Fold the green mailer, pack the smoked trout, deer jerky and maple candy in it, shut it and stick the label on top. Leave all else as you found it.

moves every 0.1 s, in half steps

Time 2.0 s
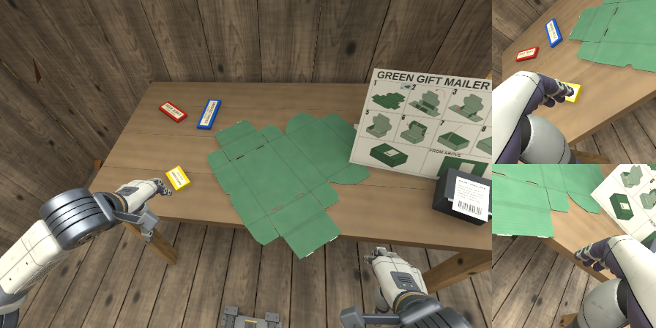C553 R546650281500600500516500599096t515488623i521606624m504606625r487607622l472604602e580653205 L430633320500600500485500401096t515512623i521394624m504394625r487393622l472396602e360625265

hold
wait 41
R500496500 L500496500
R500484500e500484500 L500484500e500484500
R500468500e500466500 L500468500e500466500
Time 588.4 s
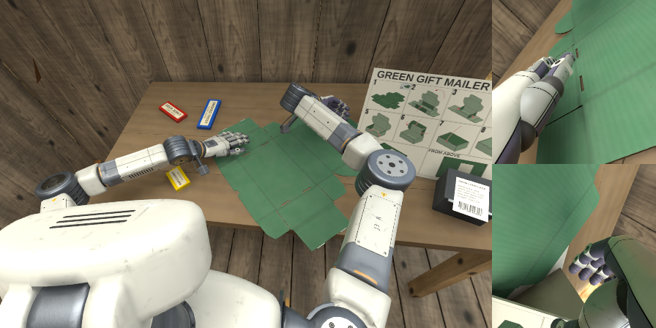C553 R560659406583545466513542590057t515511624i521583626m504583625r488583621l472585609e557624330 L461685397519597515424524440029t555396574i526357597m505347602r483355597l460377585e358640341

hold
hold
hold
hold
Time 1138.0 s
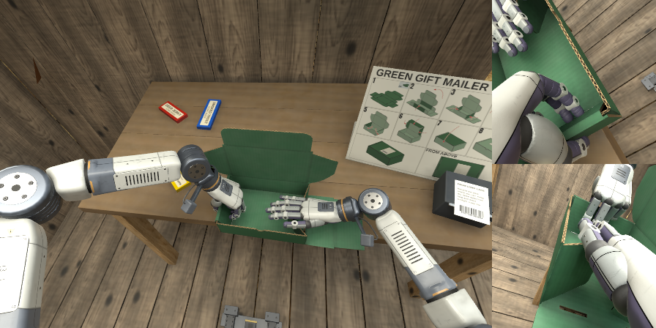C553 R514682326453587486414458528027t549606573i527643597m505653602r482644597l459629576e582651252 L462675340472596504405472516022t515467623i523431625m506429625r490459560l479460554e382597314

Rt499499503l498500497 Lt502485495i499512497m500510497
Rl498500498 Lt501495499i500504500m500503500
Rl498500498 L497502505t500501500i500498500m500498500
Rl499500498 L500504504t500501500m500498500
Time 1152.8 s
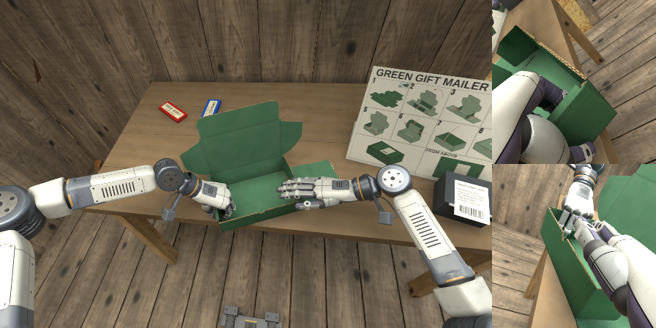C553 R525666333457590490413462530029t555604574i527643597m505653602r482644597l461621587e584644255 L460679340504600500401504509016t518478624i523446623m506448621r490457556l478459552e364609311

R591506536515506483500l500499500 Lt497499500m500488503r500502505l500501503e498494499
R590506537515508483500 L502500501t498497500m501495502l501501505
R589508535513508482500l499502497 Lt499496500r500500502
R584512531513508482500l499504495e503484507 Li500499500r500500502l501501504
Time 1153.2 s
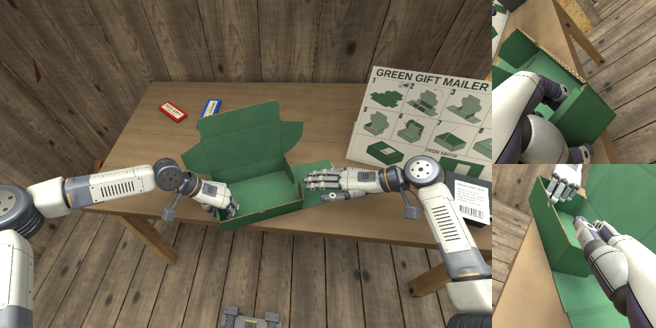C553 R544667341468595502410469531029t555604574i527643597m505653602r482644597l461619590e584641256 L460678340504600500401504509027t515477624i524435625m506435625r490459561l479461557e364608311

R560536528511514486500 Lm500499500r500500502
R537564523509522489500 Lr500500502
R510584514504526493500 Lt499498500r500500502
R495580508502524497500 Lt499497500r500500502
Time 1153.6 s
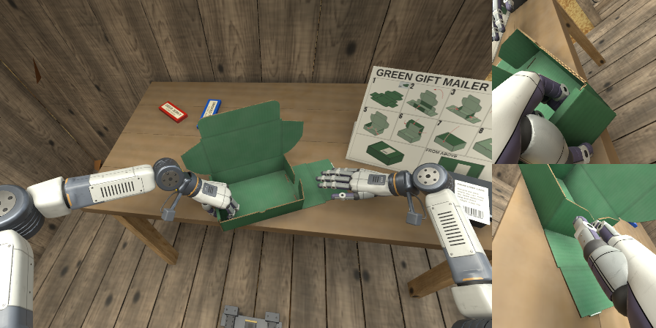C553 R554678346476596511413474542029t555604574i527643597m505653602r482644597l461621588e585643253 L460678340504600500401504509027t515476625i524435625m506434625r490459563l479461559e364608311

R491554504500514500500 Lr500500503
R494522501
Lr500500503
Lr500501503
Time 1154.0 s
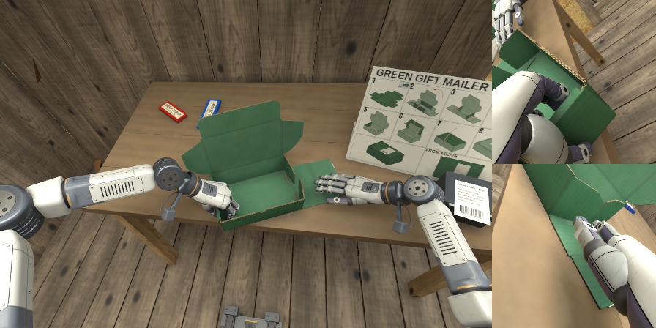C553 R552685347477596513416474547029t555604574i527643597m505653602r482644597l461621588e585645251 L460678340504600500401504509026t515475625i524435625m506434625r490459564l479461560e364608311

Lr500501504
R499508509
R496520526500498500500 Lt499497499r500501504
R494530536500496500500
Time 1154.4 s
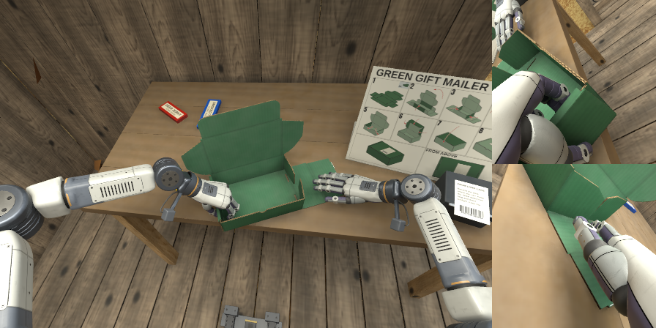C553 R552688350477596513415474546029t555604574i527643597m505653602r482644597l461621588e583646254 L460677340504600501401504509026t515475625i524435625m506434625r490459565l479461560e364608311

R494534536500496500500l500499501 Lr500502504
R497534527l500502497
R499536513501498498500 Lr500502505
R500538504
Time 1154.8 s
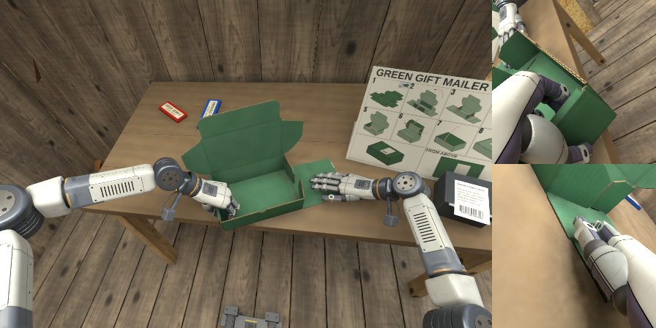C553 R551694354477596513415473544031t555604574i527644596m505655600r482645597l461620588e579650260 L460677340504600501401504509026t515476624i524435625m506434625r490460565l479461560e364608311

R499540502i500499501m499500500e493508503
R499540490497502498500i500499502m500497503r500501500
R500534474495508497500i499497504m500495505r500498503l499502497 L500510500t500496499r501501504
R500528455493512493500r500496505 L501510498
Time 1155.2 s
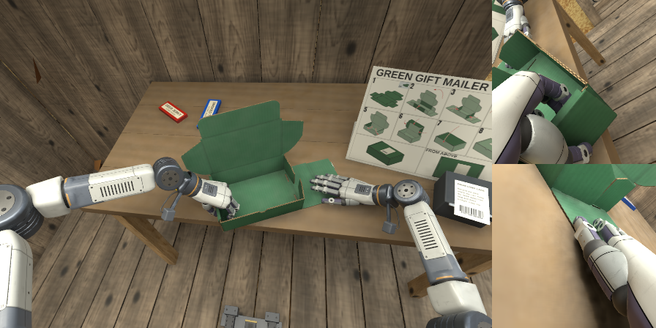C553 R551697352474595517417469547034t555604574i525647592m503658595r481649592l460623585e580651257 L460677340504600501401504509026t515476624i524435625m506434625r490460566l479461560e364608311

R503526436493516493500i501496505m501493509r501496505l500500499 L500510496
R503526417493518493500i502494508m501492510r502496506l500500499 L501510494
R499526403493522493500i502493509m502491511r503495506l501500499 L503510495t499495499
R496524394490524494500t502499501i503494508m502490512r503495507l501500499 L505512496
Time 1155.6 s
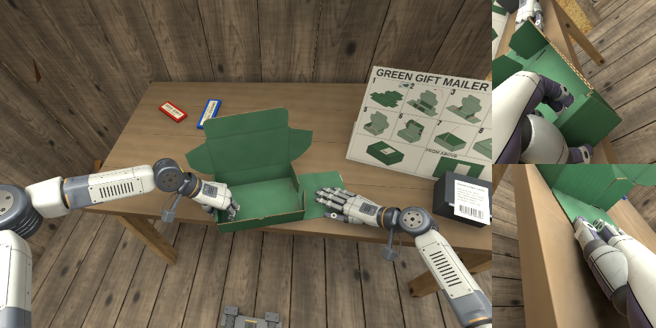C553 R551697337477595521426469560034t555604574i525647592m503658595r481649593l460623585e588645239 L460677339504600501401504510028t515478625i524435625m506434625r490460566l479461560e364608311

R491526390490526494500t500500501i503492510m502489513r503494507l501500498 L505512496t499493499
R488526398490524494500i503491510m503489513r503494508l501500498 L505512496
R487526407490520494500i503490511m503488514r503493508l501500497 L505512496t500490498
R489528420489514495500m503487514r503493508l500501496 L503512495t500488498
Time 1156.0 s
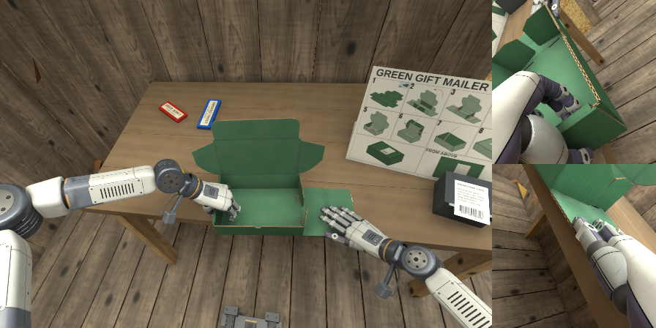C553 R549696320481595525439469573033t556604575i525647593m504658596r481648593l461623584e594626223 L461677338503600501401503510031t514481625i524435625m506434625r490459566l479461560e365607311

R490528433489510495500i504490511m503488513r503493508 L503512495t501487498r500501504
R495528447489504495500m503488514r503491510l499500500 Lt501485498
R500528462490500494500i504489512r504490511l499501500 Lr500502504
Ri505488513m503486515r504489512 Lt502483497
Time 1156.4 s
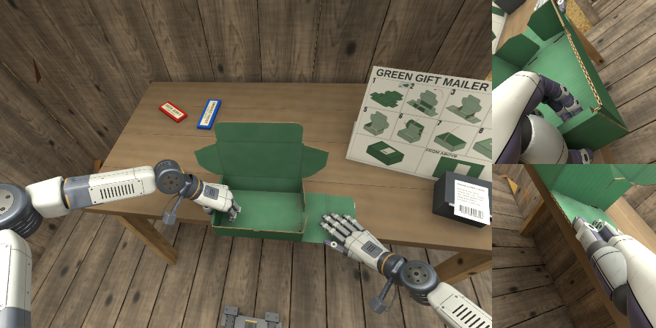C553 R547697315482595527443468576033t555604575i525647593m503658597r481648594l459624582e594617220 L461677338503600501401503510031t513481625i524435625m506434625r490459566l479461560e365607311

Ri505488513m503486516r504489512l500499502 Lt503482497
R506528475487494494500i505487514m503485516r504488512l501498503 Lt503481496
Ri505487514m504483517r504488512 Lt503480496r500503504
Ri505487513m504482517r504488512 Lt503479496
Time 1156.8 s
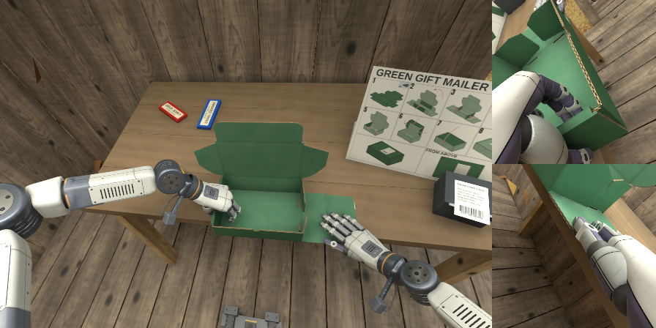C553 R547696316482595527443467576032t555604575i526645595m504656599r482646596l460623585e594617220 L461677338503600502401503510031t513481625i524435625m506434625r490459566l479461560e365607311

Ri505486513 L503510499t504486497i500491501m500492500
Rr504489511 L500498500497500498500t504494498i500485501m500485500
R505532470m504483516r504489511 L497480501497500501500t504496498
Rm503482517 L496454502t504498499e491476492
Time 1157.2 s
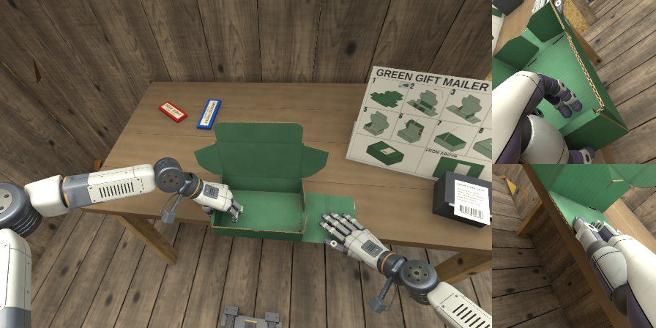C553 R547696316482594528443467575031t555604575i527644596m505655600r483645597l460623585e594617220 L461675337501600501401501511046t516481624i524421626m506420625r490460571l479461560e365606311

L497432505t502500499r500503501e489464488
Ri504486513 L499422506t501501500r500502501e489466488
Rm502481517 L507426504t499504500r500499497e498468492
Rr502489511 L528440508t498505501e521470501
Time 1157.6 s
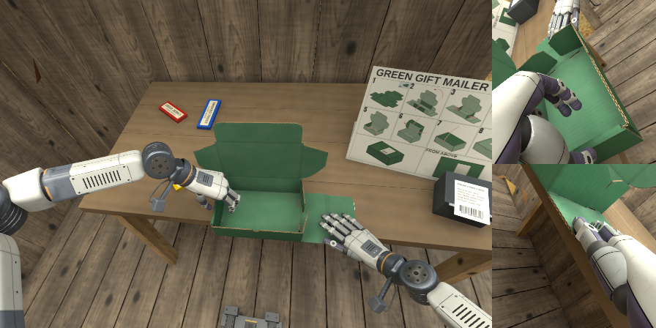C553 R547696316482594528443467575030t555604575i527644596m505654601r483644598l460623585e594617220 L461659338503600501401503510049t517483624i524420626m506419625r490462569l479461560e364599309

Rm502481517 L552456511499502502500e546478513
R506534464r502490510 L576482514498502503500t498503500e573488522
R505534458m502481517 L588508515497502505500t499501500r500499499e586500525
L566546511e569516522
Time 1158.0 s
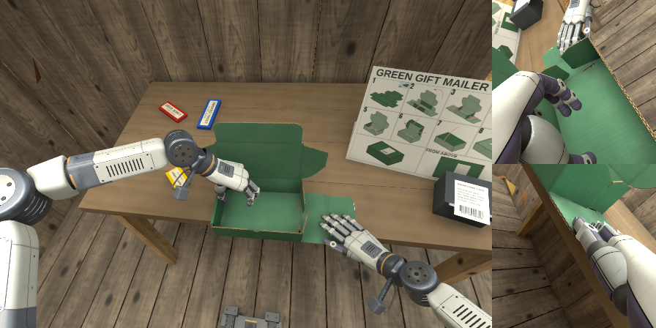C553 R547696315482594528443467575030t555604575i526644596m504654601r482645598l460623585e594617219 L476656340500600499401500512052t515487624i524420626m506419625r490461568l479461560e377596312

L539574506499502502500r500499499e539536517
R506532464 L514590504r500499499e518546513
Rm503480518 L505592503e510546511
Ri505487513r503490509 L502582501
